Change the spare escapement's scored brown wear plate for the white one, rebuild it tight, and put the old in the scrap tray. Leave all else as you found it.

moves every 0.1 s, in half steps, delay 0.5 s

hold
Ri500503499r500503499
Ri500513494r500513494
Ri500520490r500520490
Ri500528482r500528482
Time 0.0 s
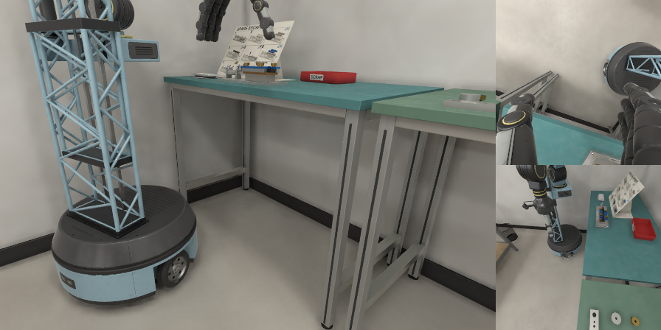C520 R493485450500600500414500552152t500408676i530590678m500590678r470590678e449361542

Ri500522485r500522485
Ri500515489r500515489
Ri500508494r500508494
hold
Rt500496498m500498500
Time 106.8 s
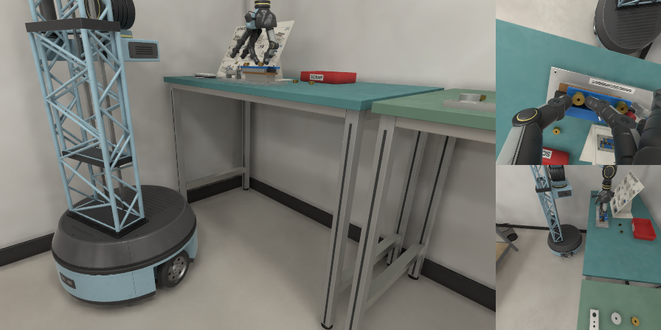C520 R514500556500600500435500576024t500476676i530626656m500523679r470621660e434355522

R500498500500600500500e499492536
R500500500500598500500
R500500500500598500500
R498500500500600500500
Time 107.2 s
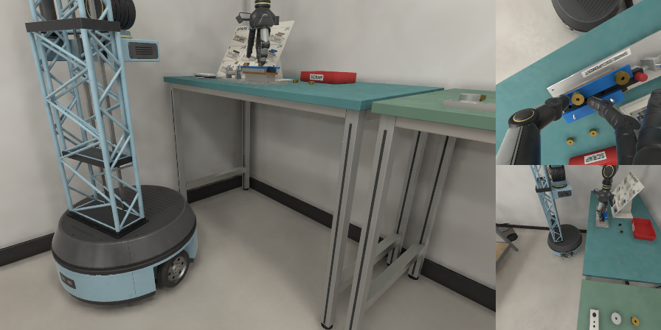C520 R514500556500600500494500600031t500472676i530624658m500526678r470624658e433353530

R500500500500600500500
R500500500500598500500
R500498500500596500500e501498528
R500500500500596500500
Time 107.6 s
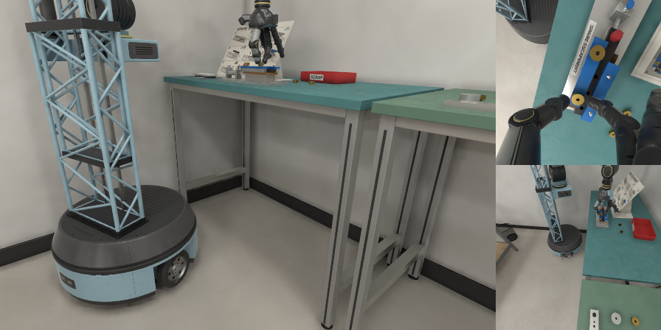C520 R514500556500600500568500573030t500472676i530623658m500525678r470625657e433350540

R500500498500596500500
R500500502500594500500
R498500500500594500500
R498500500500596500500
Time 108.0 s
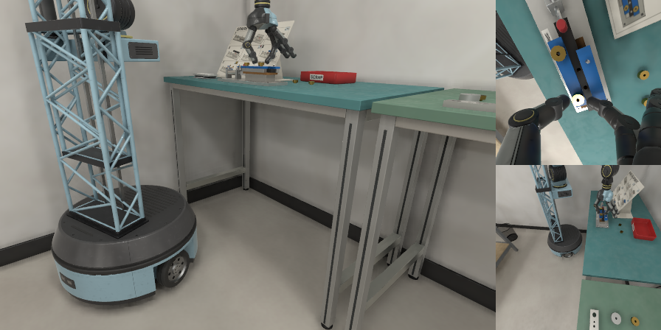C520 R514500556500600500598500518030t500472676i530623658m500525678r470625657e433350546

R500500500500596500500e501500526
R500500500500596500500
R500502498500596500500
R500504500500596500500
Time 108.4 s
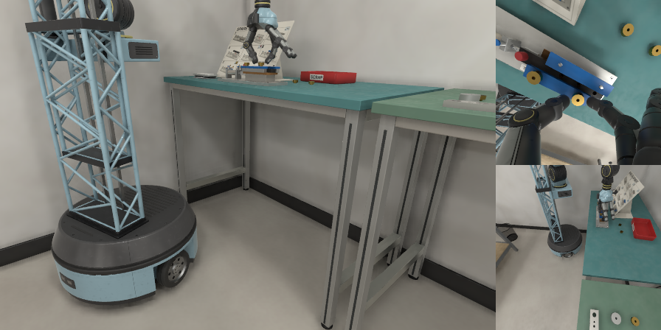C520 R514500556500600500582500443030t500472676i530623658m500525678r470625657e433349554

R500508502500598500500
R500506500500574500500
R500502500500534500500
R500500500500508500500
